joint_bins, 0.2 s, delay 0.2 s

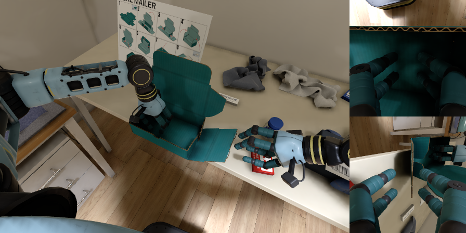R joints 61 70 -74 127 103 -43 -38, 395 -81 880, 12 76 -64, 10 63 77, 36, tips 19 -26 131, 19 26 131, -19 26 131, -19 -26 131. L joints 70 60 -81 110 86 -79 -50, 432 200 802, -3 -18 -98, 16 97 -19, 29, tips 19 23 131, 19 -23 131, -19 -23 131, -19 23 131. Torso joints 608. Base. Head 20 52. Camera 119 23 1302, 58 21 -79, 34 -94 0

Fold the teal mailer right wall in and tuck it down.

121 127 117 122 127 139 114 81 128 128 128 128 128 128 128 128 128 128 128 128 127 128 128 128 127 129 128 94 128 128 128 128 128 128 128 128 128 128 128 128 130 128 128 128 128 128
